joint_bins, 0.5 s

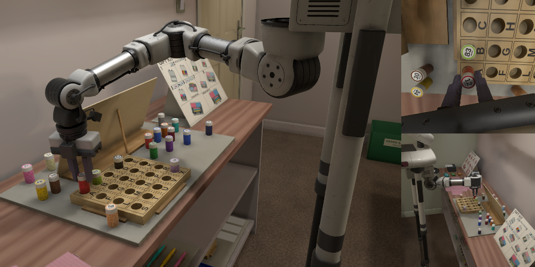R joints 32 97 -102 103 -88 80 -28, 718 139 84, 1 -7 -100, -99 -14 0, 25. Torso joints 674. Base. Camera 188 767 525, 29 -87 -39, -95 -31 -1

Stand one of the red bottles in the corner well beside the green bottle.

127 125 124 127 125 125 128 42 128 128 128 128
